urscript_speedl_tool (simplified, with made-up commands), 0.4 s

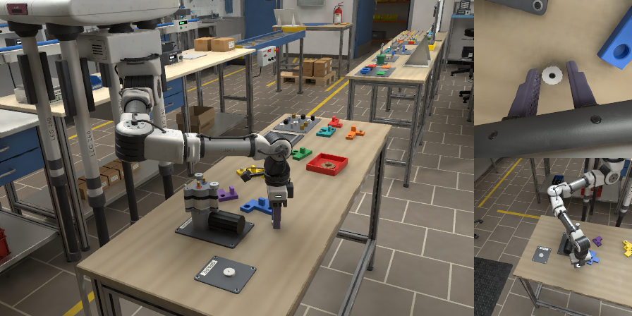R 88 611 998, -1 100 0, 1 0 100, 33. Base. Camera 628, -1 39 92, 100 4 0

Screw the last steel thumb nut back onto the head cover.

speedl(in_tool([0.001, -0.002, 0.003, 0.00, 0.00, 0.00]), a=5)
rq_move(214)
set_base([0.000, 0.000, 0.000])
